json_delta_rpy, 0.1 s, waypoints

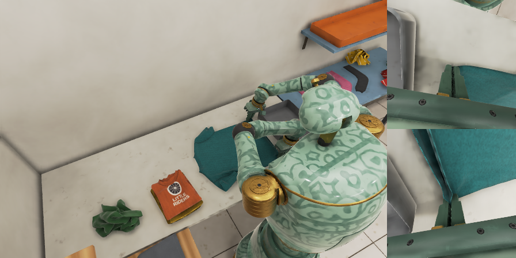R 596 -175 829, 13 23 -96, 10 96 25, 3. L 296 -145 827, 2 17 -98, 9 98 17, 3. Base. Camera -152 554 1914, 59 -29 -75, -50 -86 -6

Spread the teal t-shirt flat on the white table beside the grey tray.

{"right": {"position": {"x": 0.0, "y": -0.1, "z": -0.2}, "rotation": {"roll": -0.4, "pitch": -0.7, "yaw": -0.1}, "grip": 0.00}, "left": {"position": {"x": 0.2, "y": 0.0, "z": 0.0}, "rotation": {"roll": -0.3, "pitch": 0.3, "yaw": -0.3}, "grip": 0.00}, "base": {"forward": 0.0, "left": -0.7, "turn_left": 0.0}}
